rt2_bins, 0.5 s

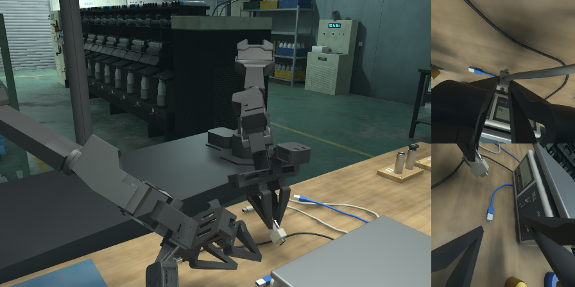R 533 -53 66, 44 65 -61, 77 8 64, 59. L 492 74 69, 43 -14 -89, 17 98 -7, 14. Camera 866 -410 432, -71 63 -32, 66 75 1

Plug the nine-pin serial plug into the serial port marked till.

0 128 128 128 128 128 128 26 140 109 126 136 65 141 240
